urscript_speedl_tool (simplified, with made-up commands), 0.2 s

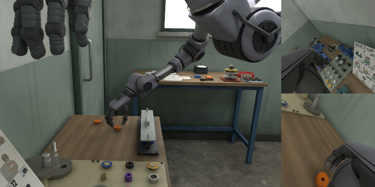R -100 450 1053, -3 100 -2, -87 -4 -49, 44, tips 15 17 124, 23 77 125, 5 77 125, -11 40 66, -27 38 60. L -97 19 296, 0 100 0, 22 0 98, 96, tips 15 12 123, 26 -105 124, 5 -106 125, -16 -106 122, -40 -102 103. Base. Camera 484, 1 27 96, 100 -2 0

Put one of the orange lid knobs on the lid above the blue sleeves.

right: speedl(in_tool([0.001, -0.004, 0.057, 0.01, 0.04, 0.00]), a=5)
right: rq_move(148)
right: set_thumb([0.000, 0.000, 0.000])
right: set_index([0.000, 0.000, 0.000])
right: set_middle([0.000, 0.000, 0.000])
right: set_ring([0.000, 0.000, 0.000])
right: set_little([0.000, -0.005, 0.003])
left: speedl(in_tool([0.000, 0.000, 0.000, 0.00, 0.00, 0.00]), a=5)
left: rq_move(0)
left: set_thumb([0.000, 0.000, 0.000])
left: set_index([0.000, 0.000, 0.000])
left: set_middle([0.000, 0.000, 0.000])
left: set_ring([0.000, 0.000, 0.000])
left: set_little([0.000, 0.000, 0.000])
set_base([0.000, 0.000, 0.00])
